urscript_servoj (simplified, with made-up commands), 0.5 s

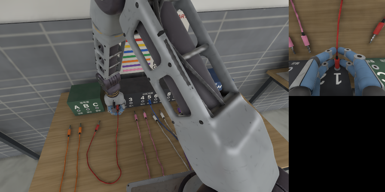R joints -29 44 112 -8 20 -54, 714 248 49, 9 0 -100, -1 100 0, 1, tips 19 -8 149, 18 10 149, -18 14 147, -18 -14 147. Torso joints 486. Base. Head -10 47. Camera 251 176 637, 67 -12 -73, -17 -99 0
servoj([-0.5051, 0.7605, 1.9551, -0.1341, 0.3486, -0.9499])
rq_move(252)
set_thumb([0.019, -0.008, 0.149])
set_index([0.018, 0.010, 0.149])
set_middle([-0.018, 0.014, 0.147])
set_ring([-0.018, -0.014, 0.147])
set_torso([0.486])
set_base([0.000, 0.000, 0.0000])
set_head([-0.1713, 0.8162])

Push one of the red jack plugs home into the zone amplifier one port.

servoj([-0.4971, 0.7665, 1.9324, -0.1265, 0.3634, -0.9650])
rq_move(255)
set_thumb([0.019, 0.027, 0.124])
set_index([0.018, -0.037, 0.112])
set_middle([-0.018, -0.029, 0.116])
set_ring([-0.018, 0.030, 0.116])
